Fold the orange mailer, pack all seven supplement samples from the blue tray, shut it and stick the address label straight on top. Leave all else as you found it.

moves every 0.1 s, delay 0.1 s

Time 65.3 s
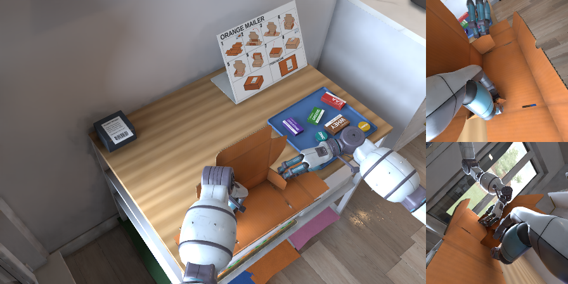C552 R564787434435575490432436463025t521536653i530581655m506581655e686768369 L512792403480595477439470427000t523459653i530440653m506441651e490728288

R478496487509500485500i501500500
R477497491509500484500i500499500
R476497494509500484500
R476497497508500484500
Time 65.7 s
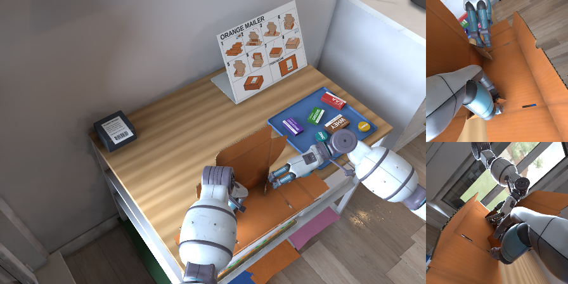C552 R556785428453588501421458456025t521536653i530582655m506580654e686765374 L512792403480595477439469427000t523459653i530440653m506441651e490728288

R478497500507500486500i500499500
R480498503506500489500
R486500503504500493500
R492501503
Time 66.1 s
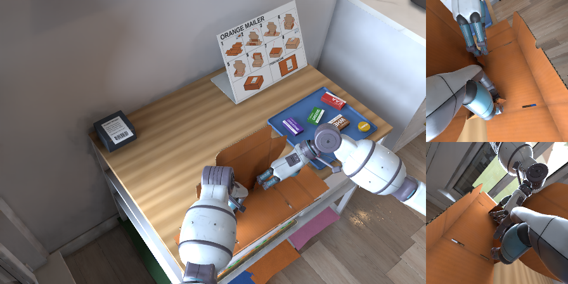C552 R548784427471595512414480453025t521536653i530581655m506581654e678760383 L512792403480595477439469427000t523459653i530440653m506441651e490728288

hold
R497503503m499502501
R496503503499500500500
R496502503m499503501
